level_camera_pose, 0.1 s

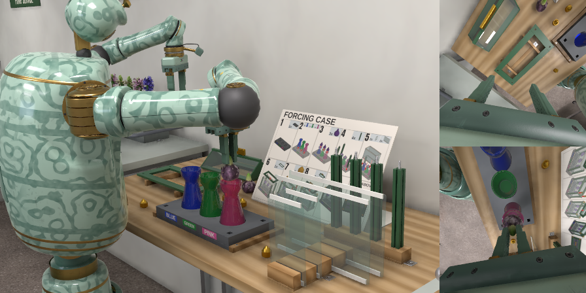R 5 390 1420, 0 100 1, 77 -1 64, 15. L -158 283 1912, 0 100 0, -35 0 -93, 74. Base. Camera 600, -1 24 97, 100 5 0
R501597605500600501577499564015 L460571728500600500465500407074 B500500500

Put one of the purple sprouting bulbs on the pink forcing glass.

R502600605500600500578500563013
